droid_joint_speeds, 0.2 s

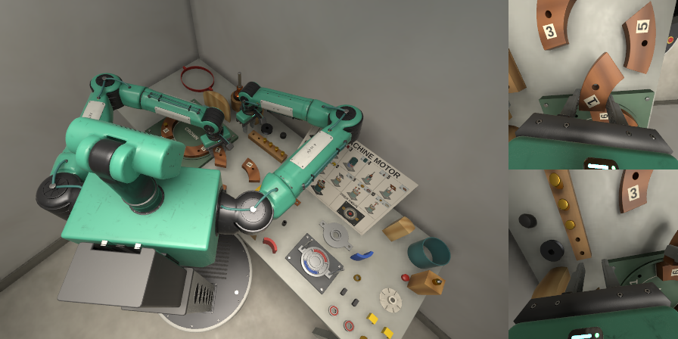R joints 100 44 -110 107 -87 75 13, 561 -202 94, 1 1 -100, -76 65 0, 33. L joints 89 8 -98 107 86 -82 -45, 431 -81 80, 0 -1 -100, -58 82 -1, 48. Torso joints 572. Base. Camera -146 -245 1015, 47 0 -88, 8 -100 4

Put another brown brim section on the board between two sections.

[0.07, 0.54, -0.12, 0.28, -0.10, 0.05, -0.30, 0.70, 0.11, 0.32, -0.03, -0.29, 0.17, 0.03, -1.54, 0.65, -0.033, 0.000, 0.000, 0.00]
